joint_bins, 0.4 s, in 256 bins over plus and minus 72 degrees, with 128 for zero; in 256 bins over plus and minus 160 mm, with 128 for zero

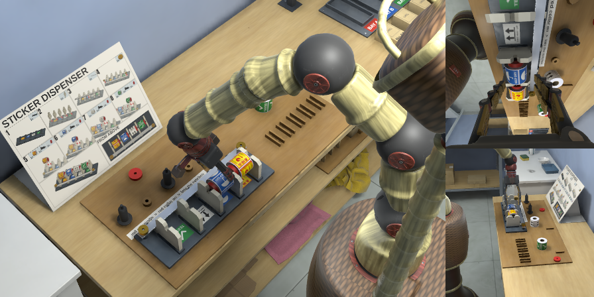R joints -17 11 30 101 -28 50 133, 512 44 143, -4 -39 -92, 100 -10 0, 70. Torso joints 249. Base. Camera -102 821 1492, 38 -49 -79, -80 -60 -1

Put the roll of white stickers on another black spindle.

150 134 121 118 152 122 88 141 128 128 128 128
